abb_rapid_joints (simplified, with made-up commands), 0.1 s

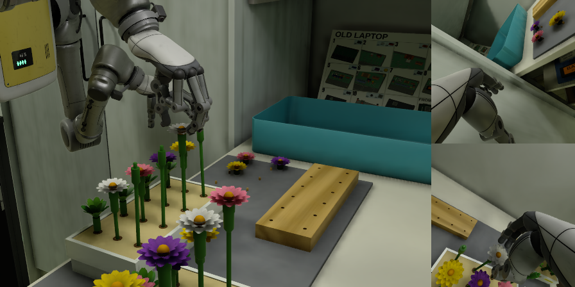R joints 70 76 -55 120 -118 92 -97, 562 -291 230, 1 0 -100, 90 -44 0, 44, tips 14 21 134, 25 81 136, 6 81 135, -11 44 71. L joints -1 7 -45 139 -51 -110 26, 396 207 71, 11 37 -92, -95 -24 -21, 104, tips 9 10 133, 25 -112 135, 6 -113 135, -11 -113 131. Torso joints 715. Base. Camera 769 -1013 459, -19 92 -34, 98 20 -1
T_ROB_R: MoveAbsJ [70.5,76.3,-55.2,119.6,-118.1,91.8,-96.8], v10, fine, tool0;
T_ROB_R: g_MoveTo 44.2;
T_ROB_R: Set_thumb [13.6,20.5,134.3];
T_ROB_R: Set_index [25.2,81.3,136.0];
T_ROB_R: Set_middle [6.5,80.6,135.5];
T_ROB_R: Set_ring [-10.6,43.5,71.1];
T_ROB_L: MoveAbsJ [-1.1,7.0,-44.6,139.0,-50.7,-109.8,26.1], v10, fine, tool0;
T_ROB_L: g_MoveTo 103.7;
T_ROB_L: Set_thumb [8.8,9.9,133.1];
T_ROB_L: Set_index [24.9,-112.4,134.9];
T_ROB_L: Set_middle [6.5,-112.6,135.3];
T_ROB_L: Set_ring [-11.3,-113.3,131.3];
Set_torso [714.9];
Set_base [0.0,0.0,0.0];

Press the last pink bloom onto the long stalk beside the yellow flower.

T_ROB_R: MoveAbsJ [71.1,76.6,-54.8,119.5,-117.4,92.3,-97.1], v30, fine, tool0;
T_ROB_R: g_MoveTo 50.3;
T_ROB_R: Set_thumb [13.6,17.6,134.3];
T_ROB_R: Set_index [25.2,84.2,136.0];
T_ROB_R: Set_middle [6.5,84.5,135.5];
T_ROB_R: Set_ring [-10.5,43.1,70.4];
Set_base [-0.1,0.0,0.0];
